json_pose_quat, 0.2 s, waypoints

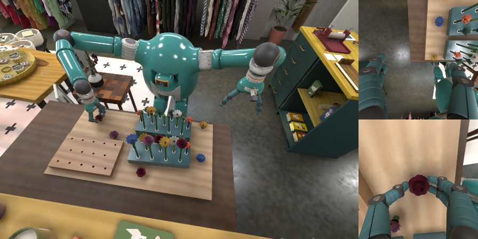R 426 -331 41, 0 0 -100, -100 5 0, 36, tips 0 -27 145, 12 26 146, -12 26 146. L 426 395 324, 0 0 -100, 0 -100 0, 126, tips 0 75 145, 12 -74 147, -12 -74 147. Base. Camera 934 208 823, -61 -8 -79, -19 98 5
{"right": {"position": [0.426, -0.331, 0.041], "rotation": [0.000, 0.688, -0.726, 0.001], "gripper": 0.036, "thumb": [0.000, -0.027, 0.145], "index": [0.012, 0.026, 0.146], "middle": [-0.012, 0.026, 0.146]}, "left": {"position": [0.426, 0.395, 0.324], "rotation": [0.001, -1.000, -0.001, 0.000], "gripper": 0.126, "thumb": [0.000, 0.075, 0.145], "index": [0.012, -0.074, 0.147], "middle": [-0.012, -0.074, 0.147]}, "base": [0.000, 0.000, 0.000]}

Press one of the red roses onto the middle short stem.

{"right": {"position": [0.417, -0.259, 0.108], "rotation": [0.000, 0.688, -0.726, -0.002], "gripper": 0.019, "thumb": [0.000, -0.015, 0.142], "index": [0.012, 0.018, 0.144], "middle": [-0.012, 0.017, 0.144]}, "left": {"rotation": [0.000, -1.000, 0.000, 0.000]}, "base": [0.000, -0.001, 0.001]}
